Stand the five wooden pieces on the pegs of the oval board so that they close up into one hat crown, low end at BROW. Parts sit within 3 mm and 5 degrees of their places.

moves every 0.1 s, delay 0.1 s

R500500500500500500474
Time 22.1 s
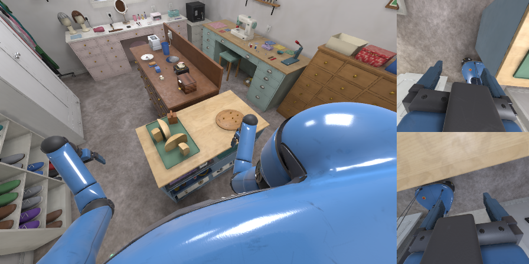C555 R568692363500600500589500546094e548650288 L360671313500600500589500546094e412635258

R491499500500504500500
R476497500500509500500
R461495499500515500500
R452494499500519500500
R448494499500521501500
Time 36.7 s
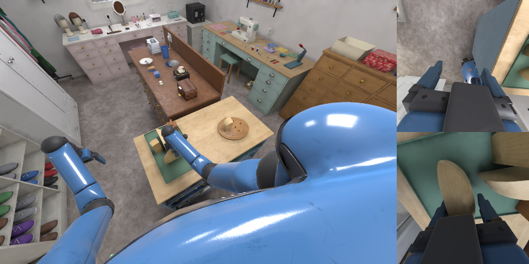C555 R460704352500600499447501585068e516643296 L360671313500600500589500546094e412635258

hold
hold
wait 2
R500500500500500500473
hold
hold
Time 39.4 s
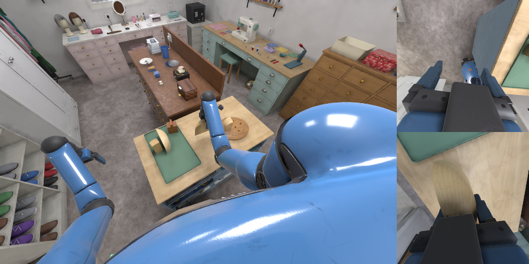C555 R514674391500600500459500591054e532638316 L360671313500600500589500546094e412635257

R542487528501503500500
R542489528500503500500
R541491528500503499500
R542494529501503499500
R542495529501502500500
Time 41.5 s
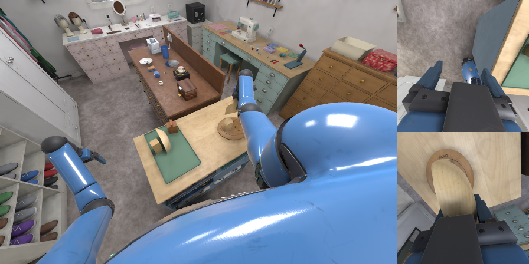C555 R567668428500600500470500595054e555604348 L360671313500600500589500546094e412635257

R499500499 L500501499
R499505499e500507500 L500507499e500507500
R500513499e500515500 L500514499e500515500
R500520500e501519500 L500521499e500520500
R500524500e500519501 L500525500e501521499
R500521500e500519500 L500523500e501521500
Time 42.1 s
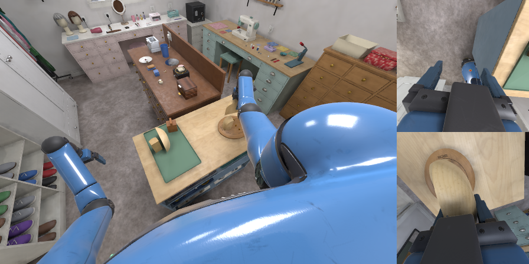C555 R567669428500600500470500595054e555604349 L360672313500600500589500546094e412635257

R500518500e500520500 L500519499e500520500
R500517499e500520500 L500519499e500520500
R500517499e500520500 L500520499e500520500
R500518499e500520500 L500520499e500520500
R500518500e500520500 L500518499e500520500
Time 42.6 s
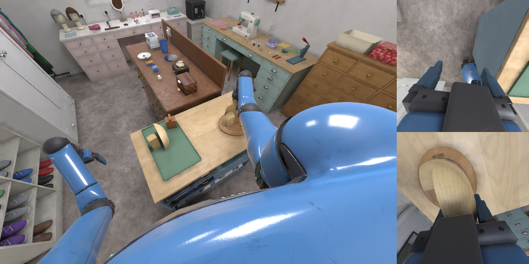C555 R567670428500600500470500595054e555603349 L360673313500600500589500546094e412636257

R500519500e500520500 L500519500e500520500
R500516500e500521500 L500518500e499520501
R500510499e500521499 L500513499e499518501
R500503499e500511499
hold
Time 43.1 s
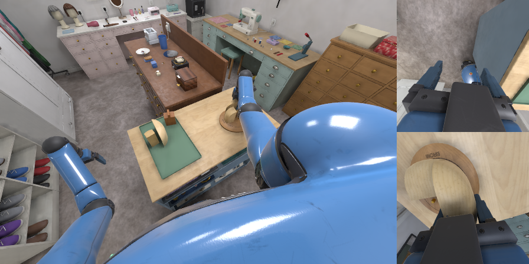C555 R567668427500600500470500595054e555604348 L360671313500600500589500546094e412635257

hold
hold
hold
hold
R500500498500500501500
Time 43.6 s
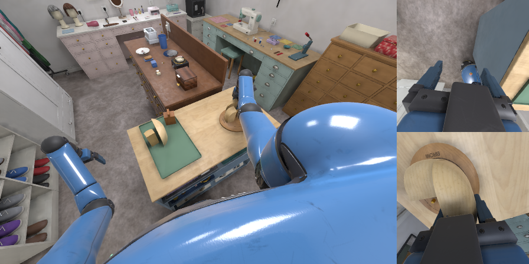C555 R567668428500600500470500595054e555604348 L360671313500600500589500546094e412635257

R500502496
R500503496
R500503498
R500503500
R500503500
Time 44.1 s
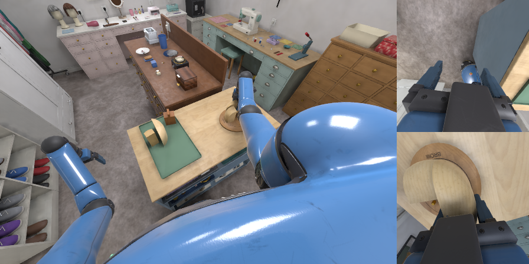C555 R567670426499600500470500595054e555605347 L360671313500600500589500546094e412635257

R500503500
R500503499
R500503500
R500503500
R500503500
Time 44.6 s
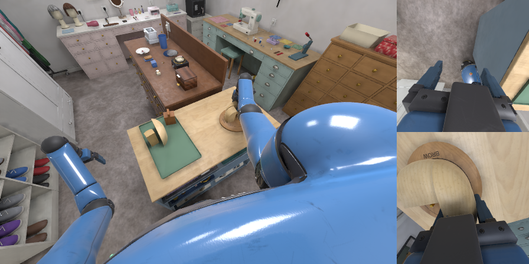C555 R567673427499600500470500595054e555605348 L360671313500600500589500546094e412635257

R500503499
R499502499
hold
R500500500500500501500 L500500500
hold
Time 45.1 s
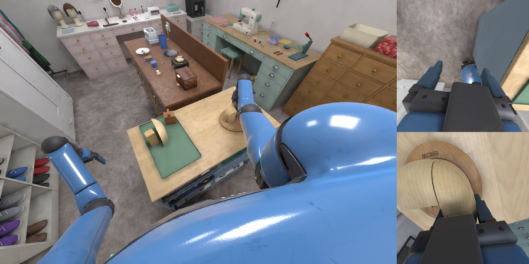C555 R567674427500600500470499595054e555604348 L360671313500600500589500546094e412635258

hold
R500499500500500500500
hold
hold
hold
hold
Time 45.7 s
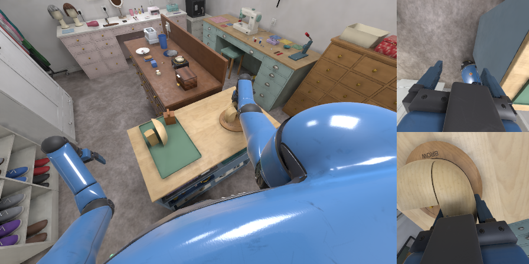C555 R567674427500600500470500596054e555604348 L360671313500600500589500546094e412635258

hold
hold
hold
R500498500500500500519
R500499500
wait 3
R500501499
hold
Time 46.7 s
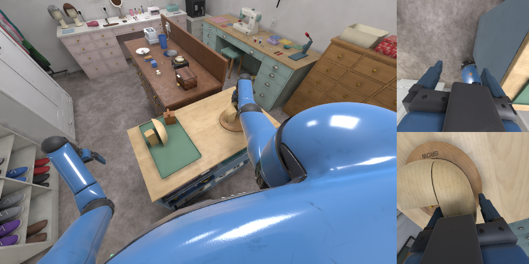C555 R567674427500600500470500596073e555604349 L360671313500600500589500546094e412635258

R500490499
R499473499
R496459499
R491451498
R481454496
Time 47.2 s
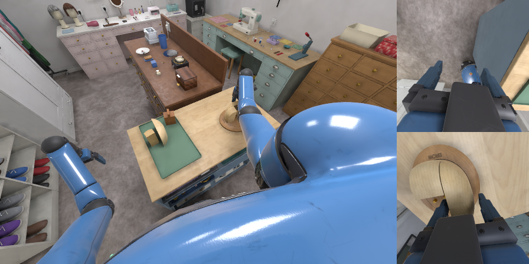C555 R566663427500600501470499596073e555606347 L360671313500600500589500546094e412635257

R468463494499499500500
R457476493499497500500
R449488492499497500500
R446497492499497500500
R446502492500496500500
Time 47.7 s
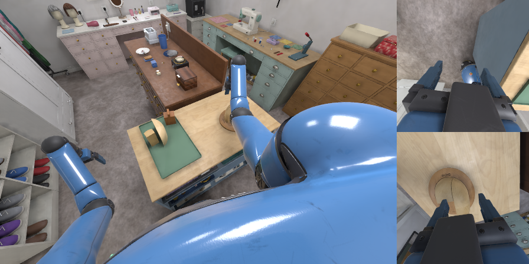C555 R548646423500600500468500595073e545609346 L360671313500600500589500546094e412635258

R447503491500495501500
R447504490500495501500
R447504489500496500500
R447504488500496500500
R448504486500495501500
